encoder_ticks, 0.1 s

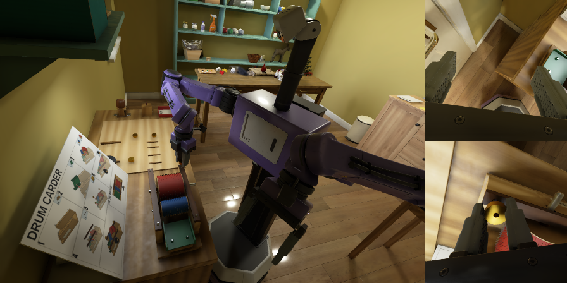R joints 103 57 84 129 64 109 -153, 383 -165 130, 0 0 -100, -15 99 0, 26. L joints 152 65 54 120 69 95 23, 490 270 295, 50 1 -87, 3 -100 0, 94. Torso joints 760. Base. Camera 754 355 698, -58 -57 -58, -76 64 13
3224,2697,3009,3513,2775,3293,312,26,3783,2791,2662,3416,2838,3124,2311,94,760,0,0,2048

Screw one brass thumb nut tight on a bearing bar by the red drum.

3221,2696,3007,3513,2773,3290,314,17,3782,2792,2662,3416,2839,3124,2311,94,760,0,0,2048
